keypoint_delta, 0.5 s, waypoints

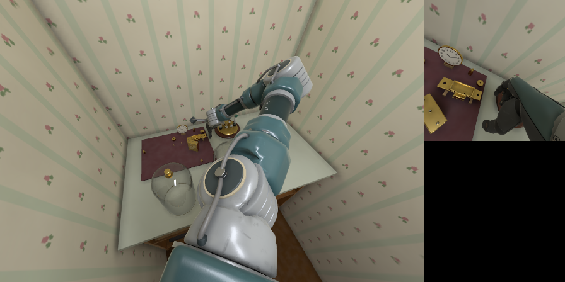R -14 608 601, -2 100 0, -8 0 100, 41, tips 15 8 125, 15 85 125, 6 43 74, -10 40 66, -21 39 59. Base. Head -73 49. Camera 697, 0 75 66, 100 0 0

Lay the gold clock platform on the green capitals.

R414529511521501497490501501t500500500i500500500m500500499r500500500l500500500 B500500500
